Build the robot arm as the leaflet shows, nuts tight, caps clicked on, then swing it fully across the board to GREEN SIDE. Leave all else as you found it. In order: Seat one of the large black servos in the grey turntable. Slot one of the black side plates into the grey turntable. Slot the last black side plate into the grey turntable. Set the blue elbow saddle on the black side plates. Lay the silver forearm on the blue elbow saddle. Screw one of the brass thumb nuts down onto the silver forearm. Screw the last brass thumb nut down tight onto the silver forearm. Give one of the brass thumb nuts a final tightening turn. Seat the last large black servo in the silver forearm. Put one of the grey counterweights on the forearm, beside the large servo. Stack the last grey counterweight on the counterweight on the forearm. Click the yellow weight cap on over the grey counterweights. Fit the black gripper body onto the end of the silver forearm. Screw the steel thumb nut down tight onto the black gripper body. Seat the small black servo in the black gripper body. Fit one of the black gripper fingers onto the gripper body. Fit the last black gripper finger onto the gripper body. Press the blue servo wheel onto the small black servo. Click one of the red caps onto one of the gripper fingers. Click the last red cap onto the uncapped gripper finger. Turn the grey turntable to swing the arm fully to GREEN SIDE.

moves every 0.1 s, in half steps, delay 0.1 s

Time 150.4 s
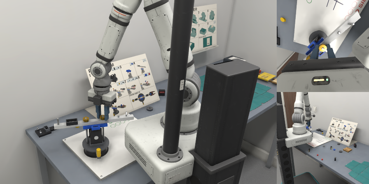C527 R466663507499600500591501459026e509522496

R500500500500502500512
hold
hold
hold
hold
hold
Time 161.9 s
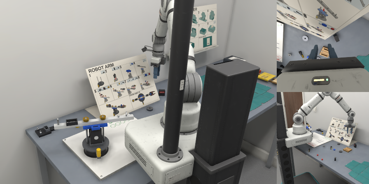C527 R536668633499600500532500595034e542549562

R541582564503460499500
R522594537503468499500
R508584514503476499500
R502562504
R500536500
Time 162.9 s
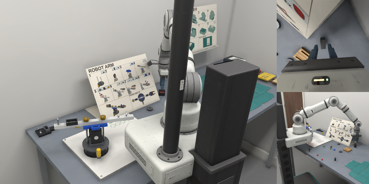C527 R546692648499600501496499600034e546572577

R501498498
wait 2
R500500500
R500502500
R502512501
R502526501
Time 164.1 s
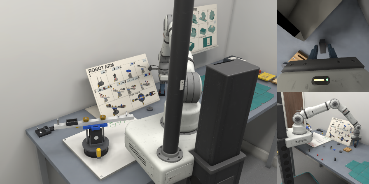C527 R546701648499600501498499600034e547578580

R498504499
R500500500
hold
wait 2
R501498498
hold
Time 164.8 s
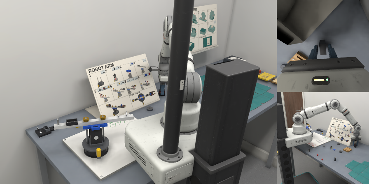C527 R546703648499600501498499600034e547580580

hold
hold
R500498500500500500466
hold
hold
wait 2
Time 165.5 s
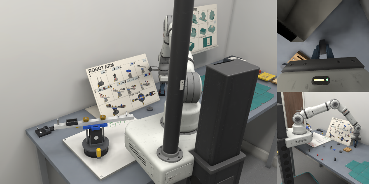C527 R546702648499600501498499600019e547579580

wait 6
R500498500
R500488500
R500472500
R500446500
R500418500
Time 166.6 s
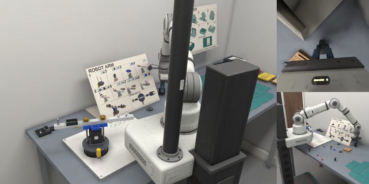C527 R546698648499600501498499600019e547577579

R496396495500498500500
R492386486500496500500
R482386473
R469392458500498500500
R456408441500496500500
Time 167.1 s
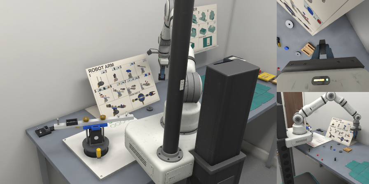C527 R543671644499600502496498600019e546559570

R445426425
R438448413497496501500
R431466405497496501500
R429480401498496499500
R427488400498496499500
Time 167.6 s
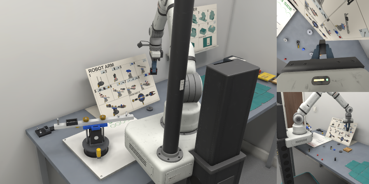C527 R527655623499600502492498600019e539539552

R427492400499494502500
R429492401499494502500
R429492401
R429492401500496500500
R429492401500494500500
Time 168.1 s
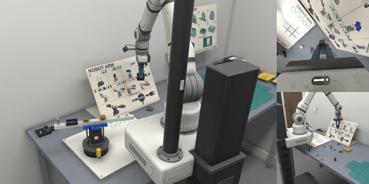C527 R508653596499600502488498599019e531529536

R429490401
R427490400497496501500
R427492400497494501500
R429492401
R428492403499496502500
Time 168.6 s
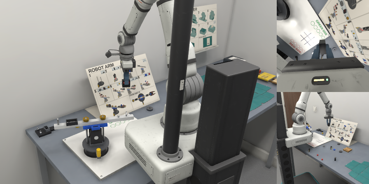C527 R488651570500600501483498599019e525523520

R428490403499496502500
R426492402500496500500
R426492402500496500500
R426492402497494501500
R428492403
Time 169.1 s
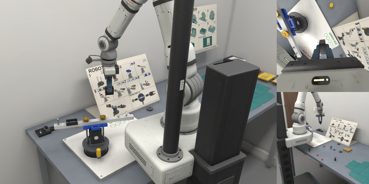C527 R469649544500600502480498598019e520520507

R426492402499496502500
R426492402
R426492402500496500500
R426492402497496501500
R424490401497496501500
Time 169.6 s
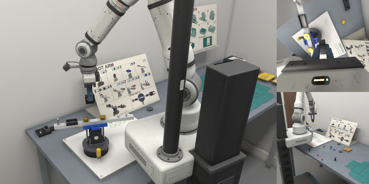C527 R450646518499600502476498597019e513521498

R431502409
R443524424
R460540450
R478542478
R492530493
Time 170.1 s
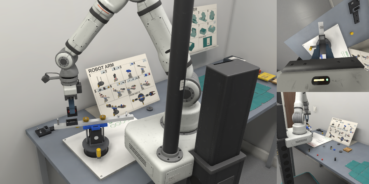C527 R435651499499600501475499597019e502525491

R500514500500498500500
hold
hold
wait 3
R498504499500502500500
R497508501
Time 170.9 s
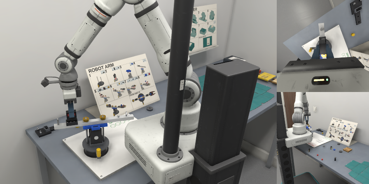C527 R435654499499600501474499597019e498527491

R499510502
R500510500
R500514500
R500516500502500501500
R500516500
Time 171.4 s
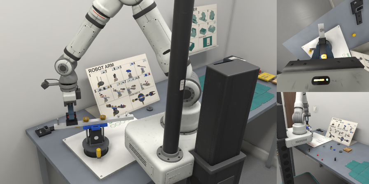C527 R435657499499600501475499597019e496528491

R502512501
R500504500
R500502500
hold
hold
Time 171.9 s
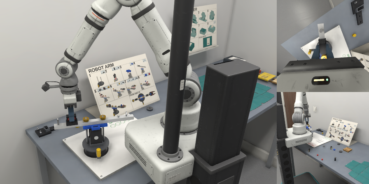C527 R435659499499600502475498597019e495529491

hold
R500502500500500500533
hold
hold
R500500500
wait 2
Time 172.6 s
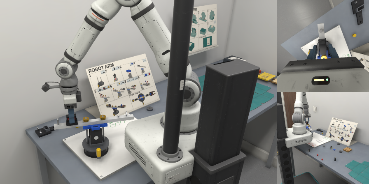C527 R435659499499600502475498597044e495529491

hold
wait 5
R500498500
R500496500
R500486500
R500470500
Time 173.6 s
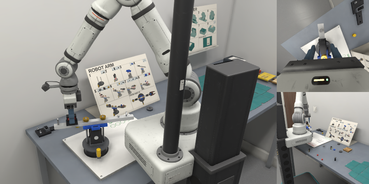C527 R435659499499600502475498597052e495529491

R508448507
R520428521500502500500
R540444545498506499500
R560486571498508499500
R571524587500508500500
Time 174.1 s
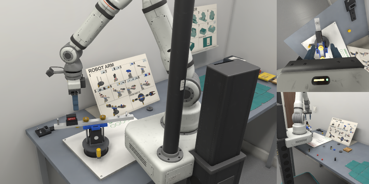C527 R441646505498600501477498597052e506523492

R576538590500510500500
R577540589501510498500
R576540588501512498500
R575542589500512500500
R576542590500512500500
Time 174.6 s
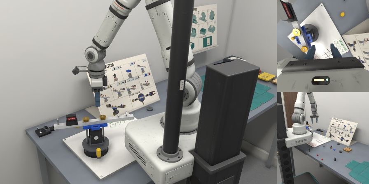C527 R461656529499600501487499599052e511522502

R576540590503512499500
R575540589503514499500
R577542589500514500500
R576542590500512500500
R576542590501512498500
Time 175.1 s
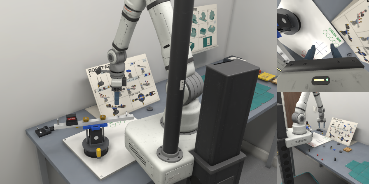C527 R482667553498600500498500600052e513526518

R575540589501514498500
R575540589501514498500
R575542592503512499500
R575542592503510499500
R576542590500510500500
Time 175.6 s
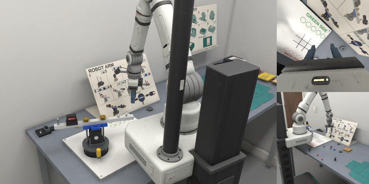C527 R502677576499600500510500600052e519533538

R576542590500510500500
R575542592501510498500
R565548581501508498500
R552562564503506499500
R534566541503504499500
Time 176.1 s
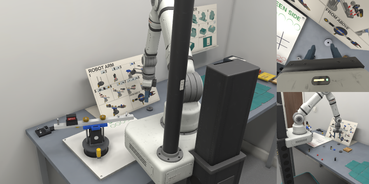C527 R521689598499600500518500598052e530545557

R515554518
R502534504
R500514500500502500500
R500504500500502500500
hold
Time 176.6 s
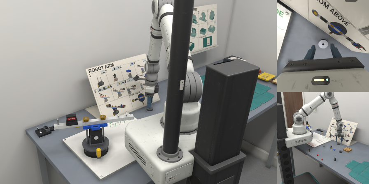C527 R524699602499600500520500598052e532555565

hold
hold
hold
R502516501500498500500
R502532501
R502536501
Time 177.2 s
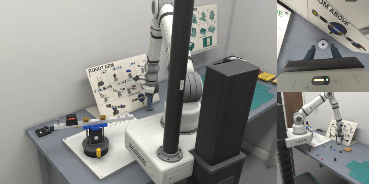C527 R524700602499600501519500598052e532556566

R500528500501500498500
R501516498
hold
R500500500
hold
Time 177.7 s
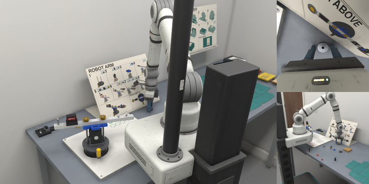C527 R524707602500600501519499598052e531561569

R500498500500500500460
R500498500500500500460
R500500500500500500460
R500500500
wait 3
R500500500500500500460
